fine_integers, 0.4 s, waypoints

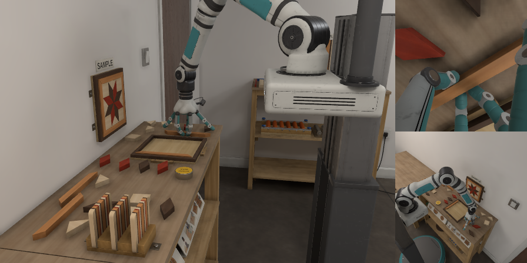R 486 -317 17, 0 0 -100, 5 100 0, 21, tips 0 -18 147, 111 -36 131, 11 15 147, -11 15 147, -109 -35 133. Base. Camera 185 1080 465, 17 -94 -30, -98 -18 0
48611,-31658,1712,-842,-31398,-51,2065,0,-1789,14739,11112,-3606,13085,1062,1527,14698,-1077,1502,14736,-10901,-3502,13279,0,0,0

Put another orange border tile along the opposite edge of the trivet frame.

48597,-31625,2860,-841,-31397,-51,376,0,-989,14239,10194,-3319,13759,640,900,14306,-605,767,14330,-10197,-3289,13767,-11,-10,0
